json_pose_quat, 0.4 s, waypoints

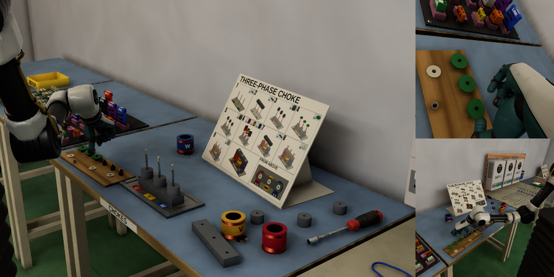R 541 -313 40, 0 0 -100, 97 -25 0, 27, tips 16 18 106, 16 76 108, 6 44 74, -10 40 66, -21 40 60. Base. Camera -1042 -489 663, 93 -10 -35, -11 -99 -1
{"arm": {"position": [0.541, -0.313, 0.040], "rotation": [0.000, -0.790, -0.613, 0.002], "gripper": 0.027, "thumb": [0.016, 0.018, 0.106], "index": [0.016, 0.076, 0.108], "middle": [0.006, 0.044, 0.074], "ring": [-0.010, 0.040, 0.066], "little": [-0.021, 0.040, 0.060]}, "base": [0.000, 0.000, 0.000]}

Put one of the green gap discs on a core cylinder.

{"arm": {"position": [0.540, -0.315, 0.008], "gripper": 0.028, "index": [0.016, 0.076, 0.107], "middle": [0.006, 0.044, 0.075], "ring": [-0.010, 0.041, 0.066], "little": [-0.022, 0.039, 0.059]}}
